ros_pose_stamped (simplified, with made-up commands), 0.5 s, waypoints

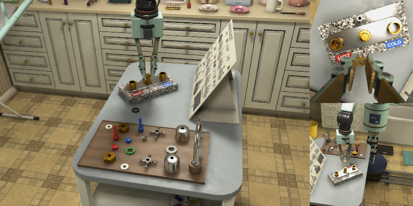R 986 -150 126, -3 1 -100, 31 -95 -1, 19. Base. Camera -140 -466 765, 80 21 -56, 23 -97 -3
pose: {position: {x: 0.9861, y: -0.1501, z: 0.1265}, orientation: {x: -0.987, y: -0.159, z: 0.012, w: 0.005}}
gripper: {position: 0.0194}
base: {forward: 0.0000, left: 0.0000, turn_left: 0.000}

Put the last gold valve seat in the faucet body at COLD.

pose: {position: {x: 1.0819, y: -0.1885, z: 0.1181}, orientation: {x: -0.987, y: -0.159, z: 0.000, w: 0.000}}
gripper: {position: 0.0000}
